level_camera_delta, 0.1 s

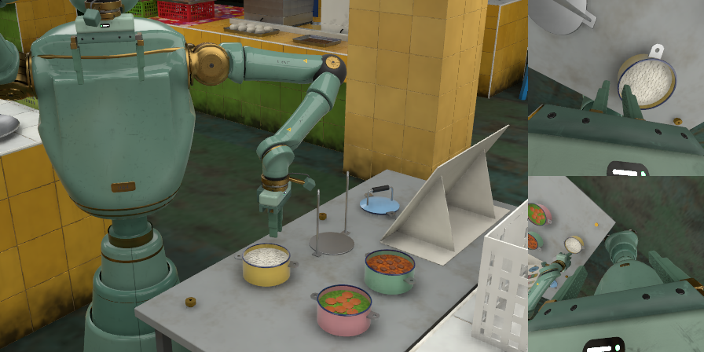R -317 333 1299, 0 100 0, -98 0 -19, 110. L 19 784 1474, 0 100 1, -35 1 -94, 23. Base. Camera 1661, -1 40 92, 100 1 0

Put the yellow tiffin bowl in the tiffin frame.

R500500500 L501501499500500500500 B500500500
